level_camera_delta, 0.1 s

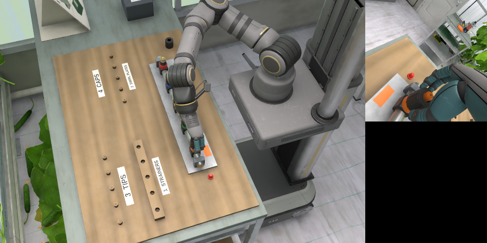R 38 1041 643, -1 100 1, 29 1 -96, 36, tips 12 15 105, 20 63 105, 5 64 105. Base. Camera 1135, 0 82 57, 100 0 0

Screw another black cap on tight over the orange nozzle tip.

R501501501500422499501t500500500i500500500m500500500 B500500500
